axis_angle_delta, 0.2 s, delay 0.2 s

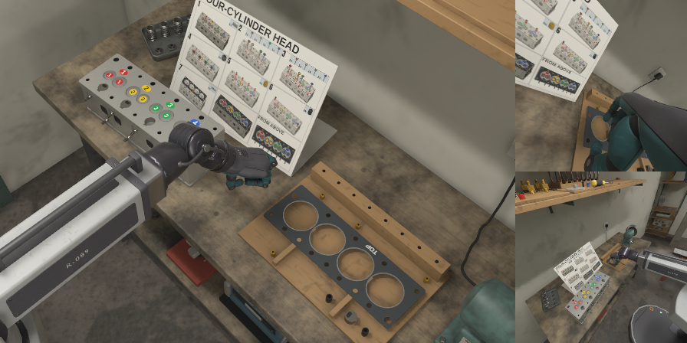R 649 138 129, 4 -7 -100, 99 -16 5, 19, tips 17 21 105, 17 74 105, 6 36 87, -8 32 78, -18 32 70. Base. Camera 266 -555 1274, 29 51 -81, 87 -50 0

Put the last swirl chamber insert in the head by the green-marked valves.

position: 2.4 -9.8 -1.7; rotation: 0.07 0.03 1.00 16.9; gripper: 1.6; thumb: 0.0 0.2 -0.1; index: 0.0 -0.1 0.0; middle: 0.0 0.0 -0.1; ring: -0.1 0.0 0.0; little: 0.0 0.0 0.0
